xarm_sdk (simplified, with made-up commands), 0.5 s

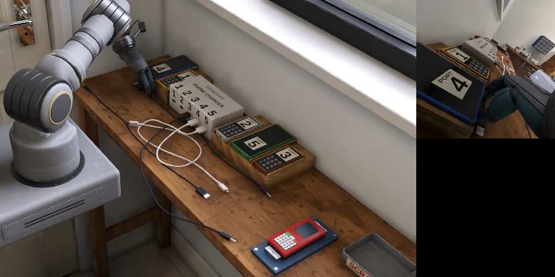R 455 258 814, 21 -11 -97, -15 -99 8, 33, tips 13 17 105, 18 62 105, 3 63 105. Base. Camera -267 -941 1689, 50 63 -60, 81 -59 5
arm.set_servo_cartesian([454.7, 257.6, 814.4, 175.1, -13.0, -7.4])
arm.set_gripper_position(344)
arm.move_thumb(13.0, 17.1, 104.6)
arm.move_index(17.7, 62.0, 105.0)
arm.move_middle(3.4, 62.6, 105.2)
base.move(0.0, 0.0, 0.0)

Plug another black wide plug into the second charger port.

arm.set_servo_cartesian([441.3, 257.2, 811.6, 174.9, -12.9, -7.4])
arm.set_gripper_position(371)
arm.move_thumb(12.4, 14.8, 104.7)
arm.move_index(17.6, 62.1, 105.0)
arm.move_middle(3.2, 62.5, 105.3)
base.move(0.1, 0.0, 0.0)
